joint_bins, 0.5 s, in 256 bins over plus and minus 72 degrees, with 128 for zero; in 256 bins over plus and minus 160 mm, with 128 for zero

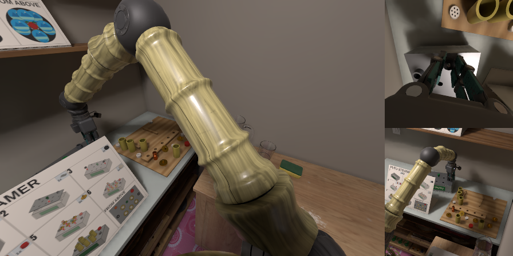R joints 132 -1 26 79 -20 -57 103, 846 16 113, 0 2 -100, -95 -30 0, 22. Torso joints 534. Base. Camera 121 -53 571, 66 -50 -56, -60 -80 0

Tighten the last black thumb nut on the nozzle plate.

133 114 109 128 157 131 204 40 128 128 128 128
